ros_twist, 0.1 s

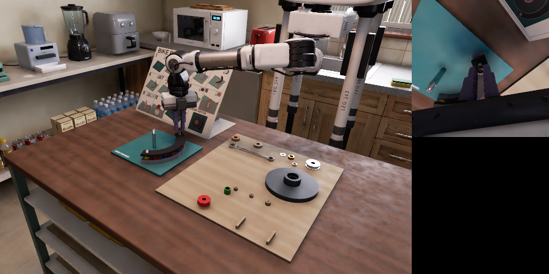R 718 -256 79, 0 1 -100, -81 59 0, 12. Base. Camera 1441 361 536, -73 -51 -46, -58 81 2

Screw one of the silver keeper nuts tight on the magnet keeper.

twist: {linear: {x: 0.001, y: 0.000, z: -0.017}, angular: {x: 0.00, y: 0.00, z: 0.00}}
gripper: {position: 0.000}
cmd_vel: {linear: {x: 0.000, y: 0.000}, angular: {z: 0.00}}
